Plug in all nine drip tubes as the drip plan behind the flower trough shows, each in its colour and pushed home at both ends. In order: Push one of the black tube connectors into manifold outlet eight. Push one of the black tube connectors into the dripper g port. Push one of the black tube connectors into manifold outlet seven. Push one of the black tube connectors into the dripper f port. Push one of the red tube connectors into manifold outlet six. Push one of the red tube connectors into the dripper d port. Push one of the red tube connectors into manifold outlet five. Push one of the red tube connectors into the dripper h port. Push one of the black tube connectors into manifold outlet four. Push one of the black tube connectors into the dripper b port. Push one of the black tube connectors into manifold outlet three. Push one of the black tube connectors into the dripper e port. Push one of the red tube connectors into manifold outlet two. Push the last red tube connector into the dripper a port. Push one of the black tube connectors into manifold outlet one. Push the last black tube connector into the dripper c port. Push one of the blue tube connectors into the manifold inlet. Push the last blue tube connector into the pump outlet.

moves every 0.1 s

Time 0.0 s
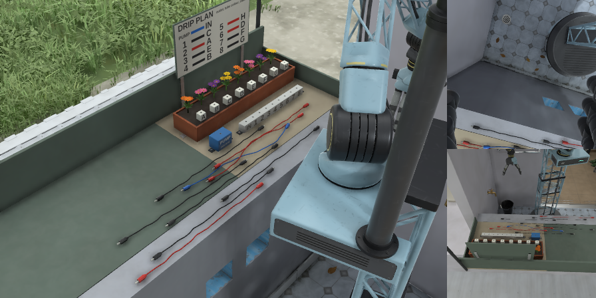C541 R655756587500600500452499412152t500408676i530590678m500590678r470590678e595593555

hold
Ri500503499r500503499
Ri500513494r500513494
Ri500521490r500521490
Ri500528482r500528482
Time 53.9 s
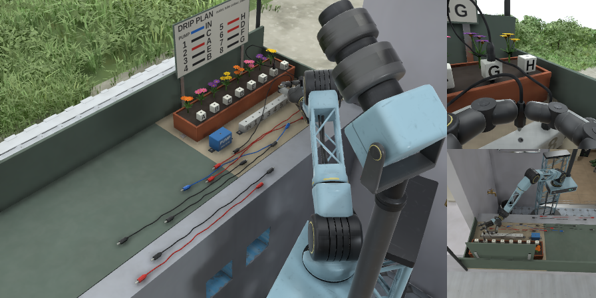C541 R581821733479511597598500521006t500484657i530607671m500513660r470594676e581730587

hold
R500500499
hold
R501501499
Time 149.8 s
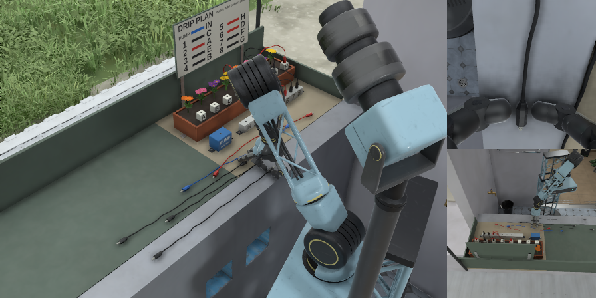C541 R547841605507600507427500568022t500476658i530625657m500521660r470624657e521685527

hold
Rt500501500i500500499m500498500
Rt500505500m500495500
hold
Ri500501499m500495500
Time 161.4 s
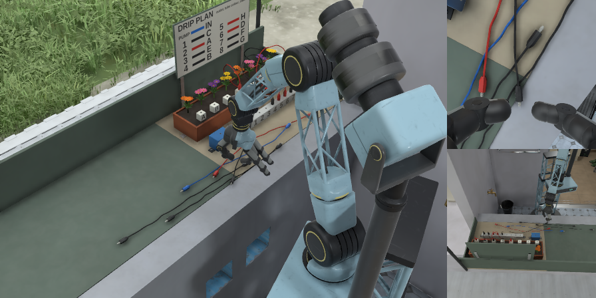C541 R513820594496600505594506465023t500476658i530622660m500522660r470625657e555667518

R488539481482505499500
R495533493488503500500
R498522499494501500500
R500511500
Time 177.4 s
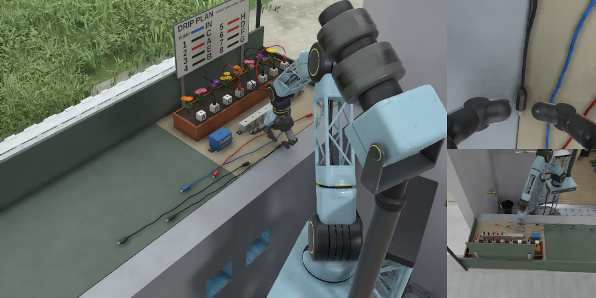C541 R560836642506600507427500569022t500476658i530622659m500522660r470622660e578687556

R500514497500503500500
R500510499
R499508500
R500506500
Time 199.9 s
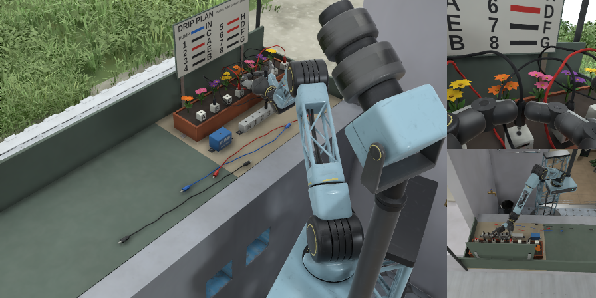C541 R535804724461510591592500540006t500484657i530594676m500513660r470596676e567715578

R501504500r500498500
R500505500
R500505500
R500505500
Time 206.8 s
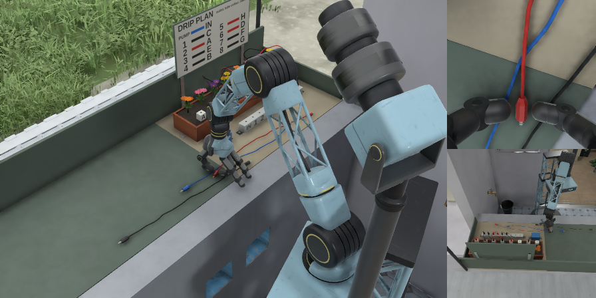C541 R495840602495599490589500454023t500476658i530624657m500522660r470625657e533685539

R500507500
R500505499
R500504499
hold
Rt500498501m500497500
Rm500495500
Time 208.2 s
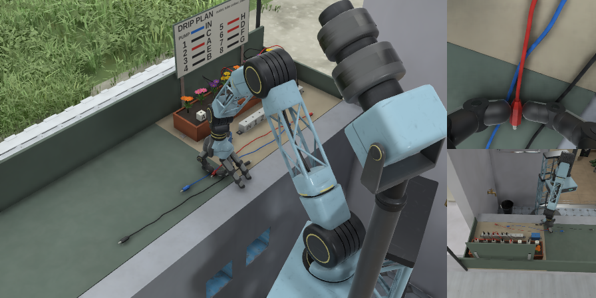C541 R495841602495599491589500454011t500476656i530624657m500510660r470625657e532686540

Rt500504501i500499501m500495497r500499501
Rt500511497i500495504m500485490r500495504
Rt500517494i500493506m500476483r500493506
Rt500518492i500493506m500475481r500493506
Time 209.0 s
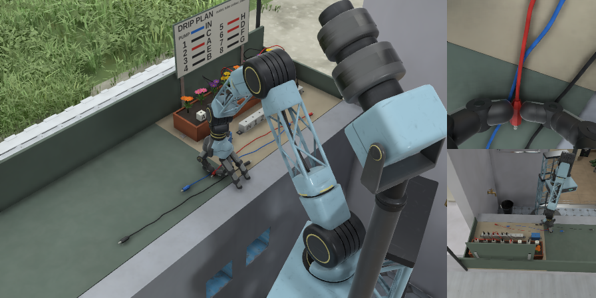C541 R495841602496599490589500454006t500479657i530620660m500508660r470614666e532686539

Rr500492505
R500498499t500518491i500492506m500473481r500492505
R500487499r500492505e510492495
R500471499500500502500i500492506r500492505
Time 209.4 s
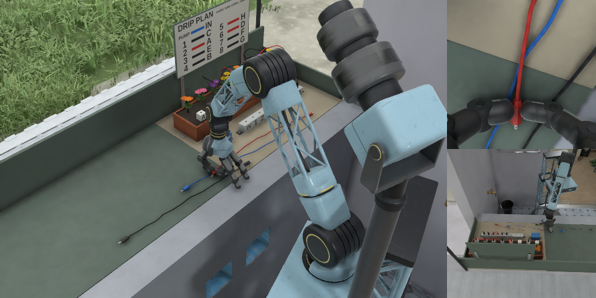C541 R494839602496599490589499454005t500480657i530614665m500509660r470607670e533685538

R501455499498501503500i500492505m500472480r500492504
R500444495496501504500i500492505r500494503
R498439489495501504500i500492505r500495502
R497436482495501504500i500492505r500495502
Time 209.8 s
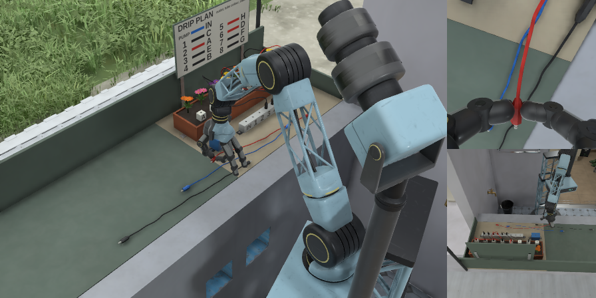C541 R494817600491599486588502453005t500480657i530606670m500509660r470599674e541676529

R495436475494501504500i500492504r500495502
R495438471494501503500i500492504
R494440469494501503500
R493441467495500504500
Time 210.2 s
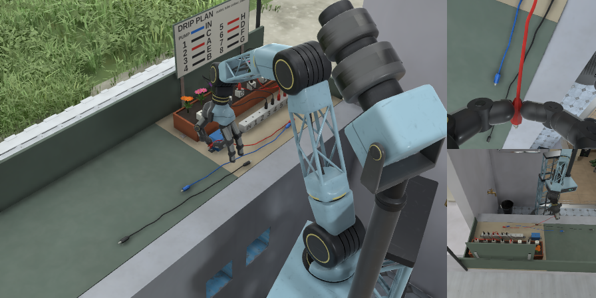C541 R492791588485597480587503451005t500480657i530597675m500508660r470595676e551666514

R493441465495500504500
R494441465495500503500
R493441466496500502500
R493440467496499502500
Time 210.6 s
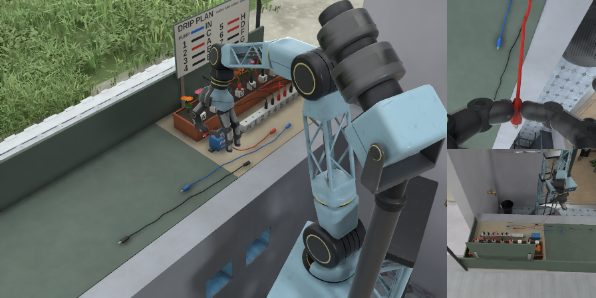C541 R489767574481595476586505450005t500480657i530596676m500508660r470595676e560660499

R493439467497499503500
R494439468497499503500
R494439469498499502500
R493438470499498501500
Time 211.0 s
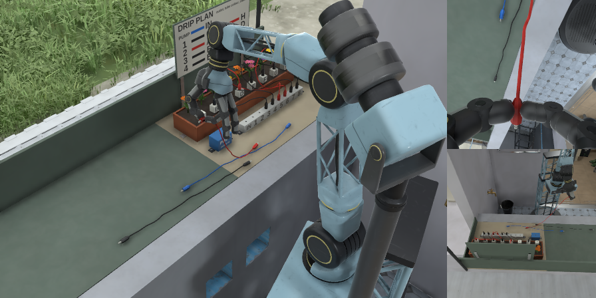C541 R486741561477594474587507451005t500480657i530596676m500508660r470595676e568657486

R494437472500498501500
R498438480500498501500
R504439494501498501500
R512455517502497501500
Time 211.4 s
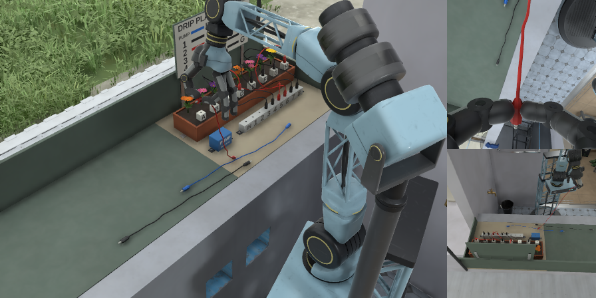C541 R485715553477594475588509453005t500480657i530596676m500508660r470595676e573656480

R520482540504497501500
R524507556505497500500
R525520561506497499500
R525526559507497499500
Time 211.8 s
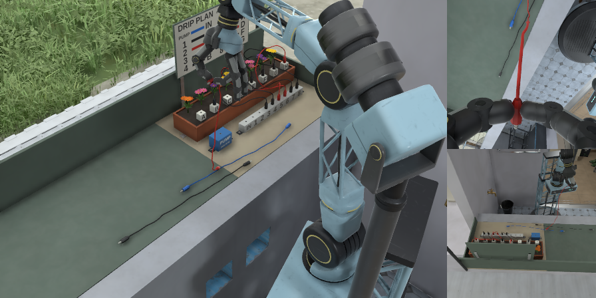C541 R495714573477595481590513458005t500480657i530596676m500508660r470595676e569657487

R524529558509497499500
R524531556511497498500
R523533555513497498500
R522535554514497498500e499503515
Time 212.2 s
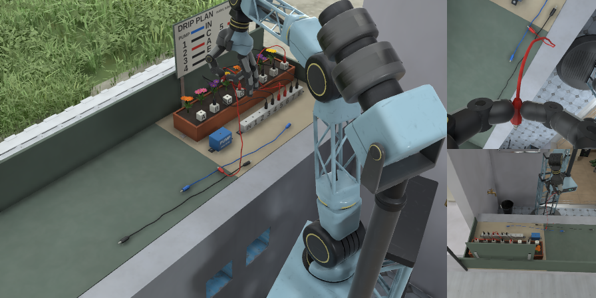C541 R505726596480598493592516465005t500480657i530596676m500508660r470595676e566659495

R522536553515497497500
R522538553517497497500
R521539551518497497500
R521540550519496497500
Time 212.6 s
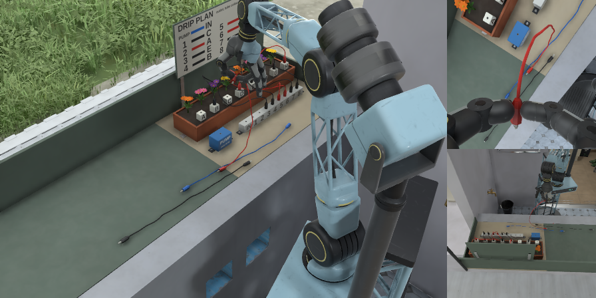C541 R514742618483598513594520473005t500480657i530596676m500508660r470595676e565660502

R521541550521496497500
R520542550522496497500
R520541548523496497500
R520541548524496496500
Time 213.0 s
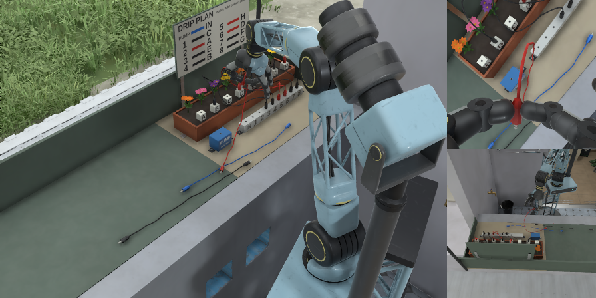C541 R523759640486591538597521486005t500480657i530596676m500508660r470595676e563662507

R520540546524496496500
R519539543524496497500
R518537541524497497500
R518536540523497497500
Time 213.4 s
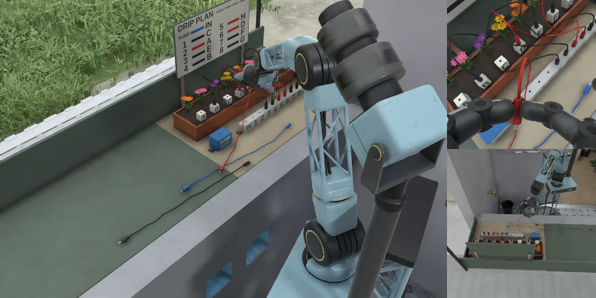C541 R531775659487575565598519498005t500480657i530596676m500508660r470595676e561665516

R516536538523496497500
R517536538523496498500e492521543
R516536537523496498500e488527547
R513537535523496498500e488533552
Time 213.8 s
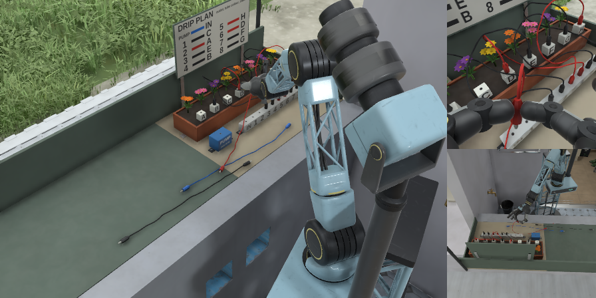C541 R538789675485553584599513509005t500480657i530596676m500508660r470595676e559673534

R514537532522497498500e496537556
R512536527521497498500e507540556
R511535524520497498500e512543555
R508537518518497499500e507548552
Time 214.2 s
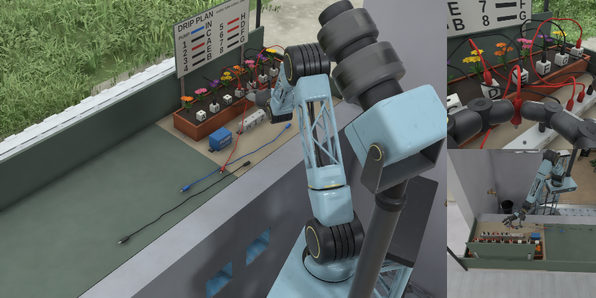C541 R543803688482528594598505517005t500480657i530596676m500508660r470595676e560689556

R505541512517496499500e509551551
R502540506514497499500e512547543
R503533502
R500521500
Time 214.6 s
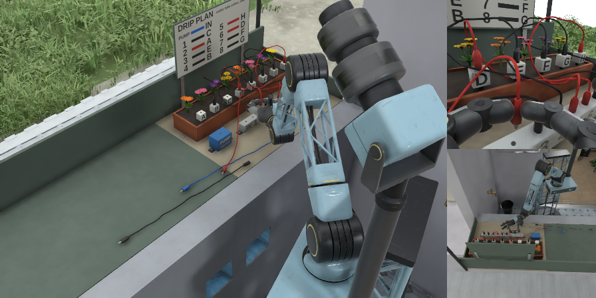C541 R545818692480511597598500520005t500480657i530596676m500508660r470595676e564707572

R498509499
hold
hold
hold
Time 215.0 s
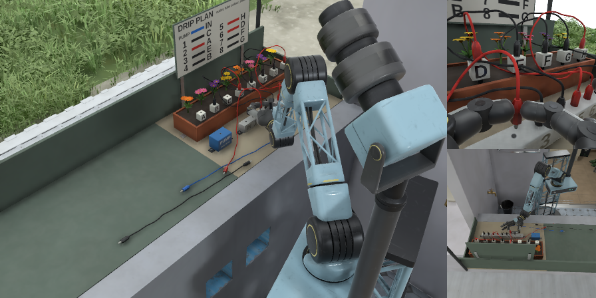C541 R544820691479511597598500521005t500480657i530596676m500508661r470595676e564709574

R500501499
R499503498502500501500
R498506497504499501500
R499507498
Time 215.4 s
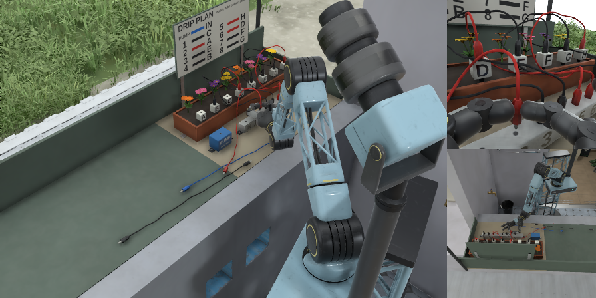C541 R544822691479508597598500521005t500480657i530596676m500508661r470595676e564711575

R500507500
R500506500
R500506500
R500504500
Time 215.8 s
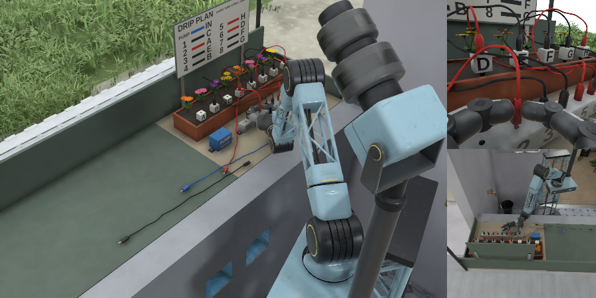C541 R544825691478507597598500522005t500480657i530596676m500508661r470595676e564714577

R500504500
hold
R500503499
hold
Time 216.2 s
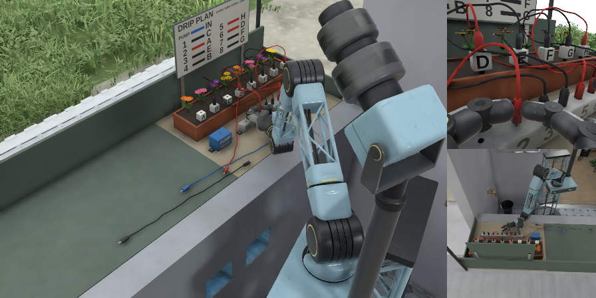C541 R544825691478507597598500522006t500480658i530596676m500509661r470595676e564714577

hold
R500504500
R500507500
R500509500
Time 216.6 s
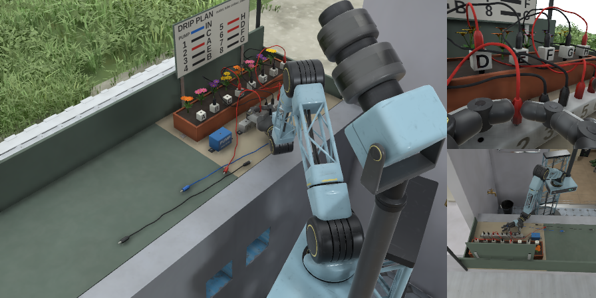C541 R544826691478507597598500522006t500480658i530596676m500509661r470595676e564715578

R500509500
R500510500
R500511500
hold
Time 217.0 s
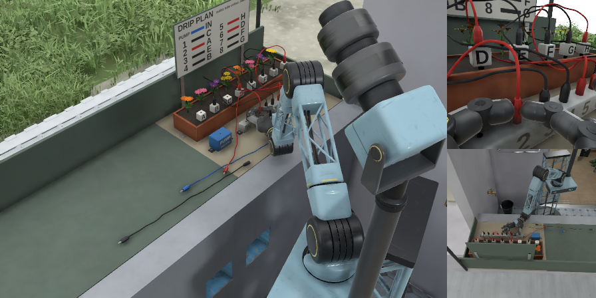C541 R544828691478506597598500522005t500480658i530596676m500509661r470595676e564717579

R500507499
hold
hold
R500502499
R500498499
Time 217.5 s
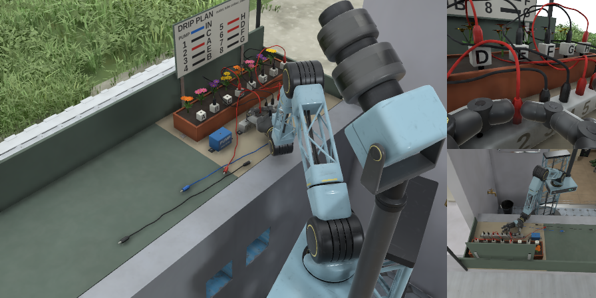C541 R544828691478507597598500522005t500480658i530596676m500509661r470595676e564716579

R500497499
hold
hold
R500500499
R500501499t500514493i500499500m500478485
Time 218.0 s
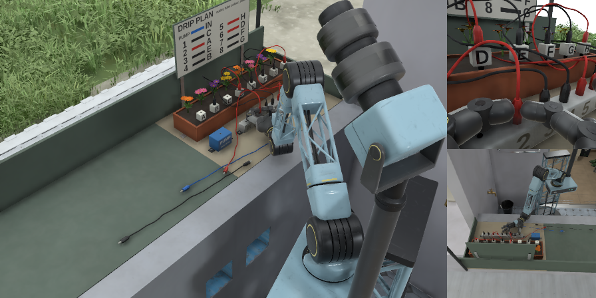C541 R544827691478507597598500522005t500480658i530596676m500509661r470595676e564716578

Rt500505498m500492496
Rt500499500i500501500m500499500
R500500499i500501500m500501500
R500499500t500499499
R500498500t500499499m500500499
R500497498t500497499m500502499
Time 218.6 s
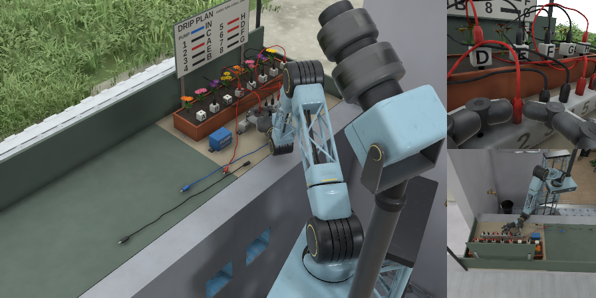C541 R544827691478507597598500522010t500478658i530596676m500511662r470595676e564716578

R502495489t500493500i500509495m500508499r500510495
R505493479i500517490m500513498r500519489
R508485470496501500500t500496500i500520488m500510499r500520489
R508478468491501500500t500500501i500516489m500505500r500519487
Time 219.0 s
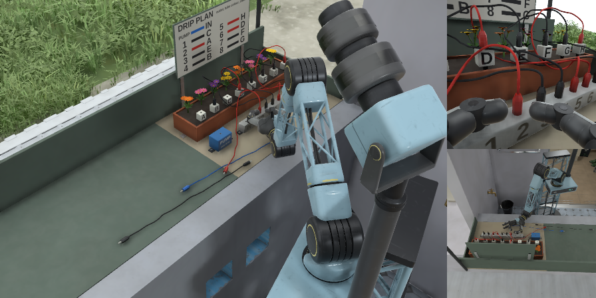C541 R546824683479509597598501521025t500472657i530610668m500521660r470610668e565710574

R507473471487500501500t500502500i500512491r500512491
R506473477484500501500t500503500i500509493r500509493
R504474479482501501500t500504500
R498475474480501501500i500504497r500503497
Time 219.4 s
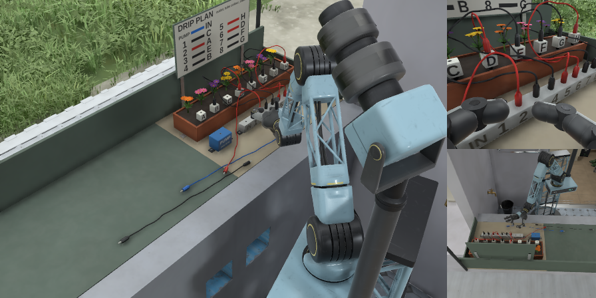C541 R548814672479529594598507519024t500474657i530623658m500522660r470624658e569690557

R494477470478501502500
R488481466477501502500
R482487461475502502500r500505496
R475492459474503502500r500505496
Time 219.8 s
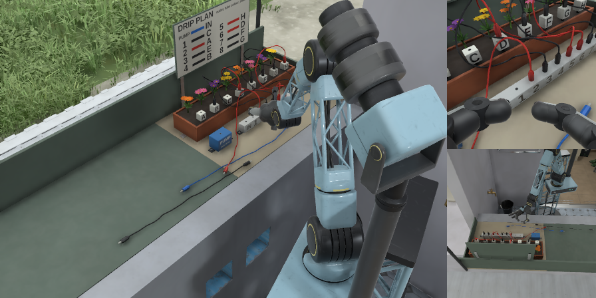C541 R543807658480556581598516513022t500476658i530625657m500522660r470620661e571674537

R473496458474504502500
R470500458474505502500
R468503458475505501500
R465505457475506500500e479495484
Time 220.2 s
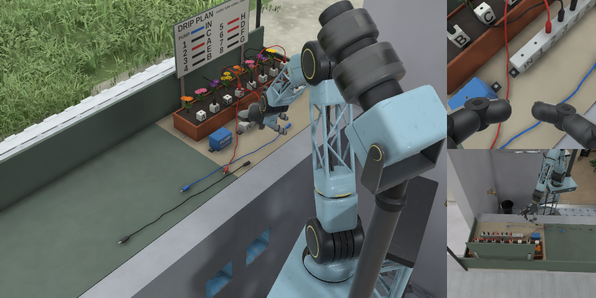C541 R531807640482580558598522499022t500476658i530625657m500522660r470625657e566668524

R464507456475507500500e479498490
R465509457475507499500e478502497
R462512455475507498500e478505503
R462517455475507496500e476510511
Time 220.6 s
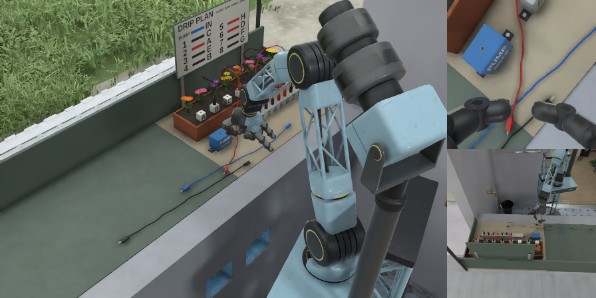C541 R516811620487595529597519482022t500476658i530625657m500522660r470625657e557667521

R464523457475507495500e474514519
R471533467477507496500e474521530
R481541480480505496500e476527539
R491539491485503497500
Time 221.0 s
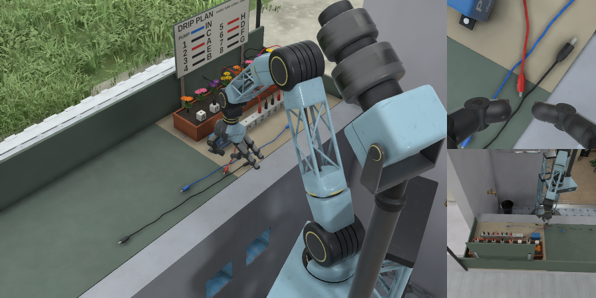C541 R505823605495600499595505468022t500476658i530625657m500522660r470625657e547675531

R496531498491502498500
R499517500
R500507500499500500500
R500501500
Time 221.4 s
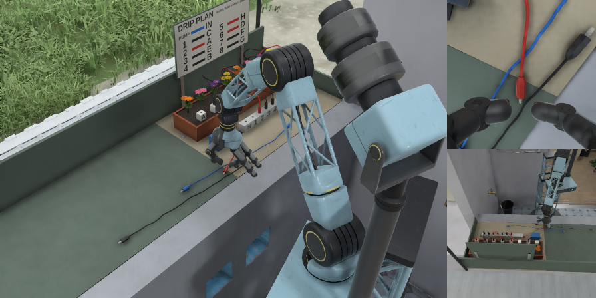C541 R504832605497600491594500466022t500476658i530625657m500522660r470625657e544681539

hold
R500500501t500501500m500499500
R501507505500499500500m500498499
R502515510500498500500t500505498i500497502m500490496r500498502
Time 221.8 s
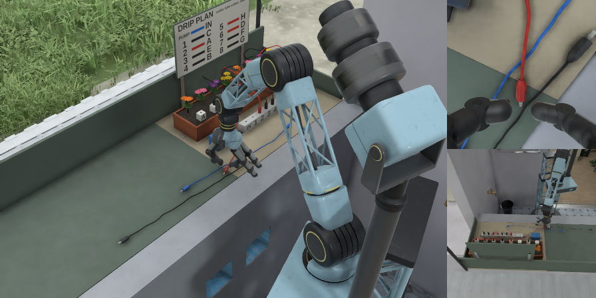C541 R504834606497599491595500467020t500477658i530624657m500521660r470625657e543681540

R501518509t500502500i500500499m500498500r500499500
R501515504500499501500t500504498i500499501m500495498r500499501
R500511501t500499501i500502498m500503502r500501499
R500509500t500500501r500504496
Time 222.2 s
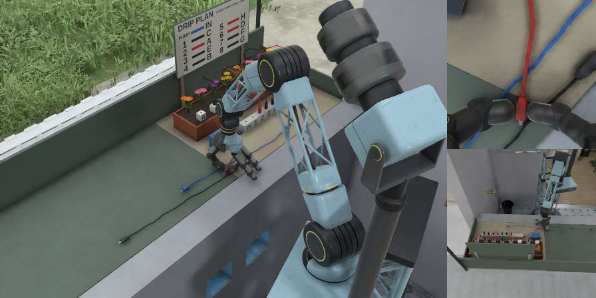C541 R504840608496599490595501469014t500480657i530624658m500517659r470623659e542685544

R500507500i500501499r500503497
R500504500
R500503500r500503497
hold
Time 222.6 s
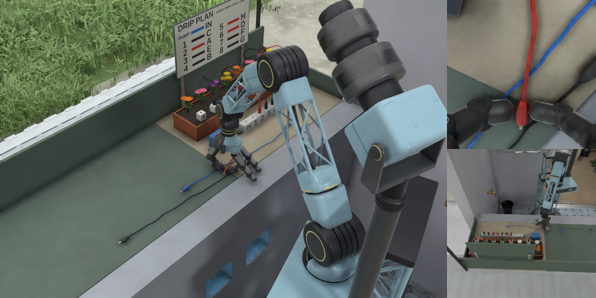C541 R504841608496599491595501469016t500480657i530625656m500519660r470622659e542686545

hold
Rt500500501m500499500r500503497
Rt500504501m500496500
Rm500495500
Rt500499501m500495500r500503497
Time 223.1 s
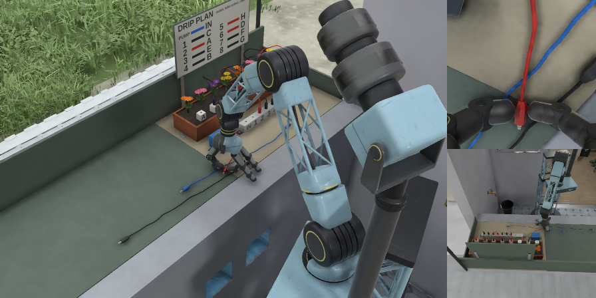C541 R504841608495599491595501469012t500481657i530625656m500516660r470622660e542686545

Rt500499501m500499500
Rt500505498i500497503m500491496r500502498
Rt500512494i500493506m500482489r500499501
Rt500517490m500474482r500495504
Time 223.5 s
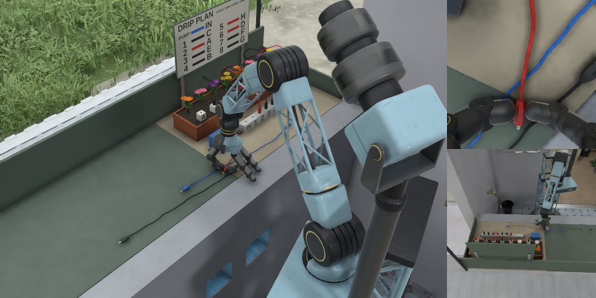C541 R504841608496599491595501469008t500482657i530624657m500513659r470620661e542686545

Rt500517491i500493506m500475483r500493506
Ri500493506r500492506
Ri500492506r500492506
Rt500517491r500493505
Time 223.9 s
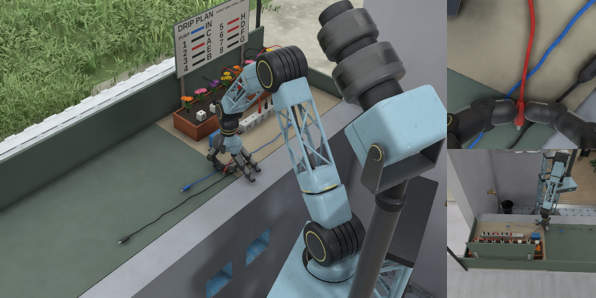C541 R505841608497599490595500469006t500483657i530622660m500513659r470614666e541686545

R500502500500500501500i500492506m500474483r500494504
R499502500
R500494502i500492506
R501483504502499503500
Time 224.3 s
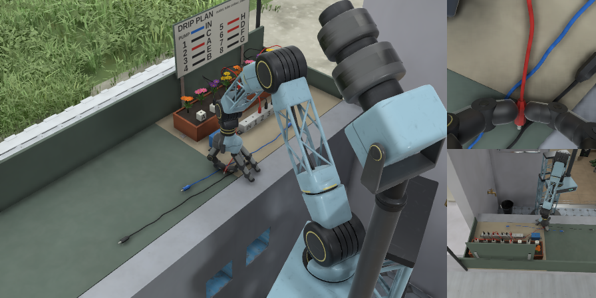C541 R505840608498599490595499469006t500484657i530617663m500513660r470609670e541686545

R503473506508498505500t500517490i500492505
R505467506514496507500i500492505e524472471
R504462507519495509500i500492505e529468464
R504459508521493509500i500492505e530469461
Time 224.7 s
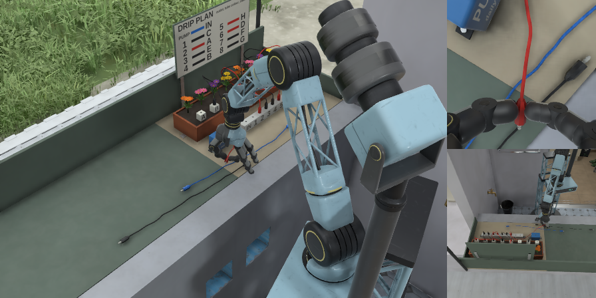C541 R506827611489599507596512475006t500484657i530607669m500513660r470604673e550676534

R502457511522492509500i500492505e529473461
R499457514523492508500i500491504m500473482r500504497e528478465
R496457517523492507500i500492504
R492457520523491506500
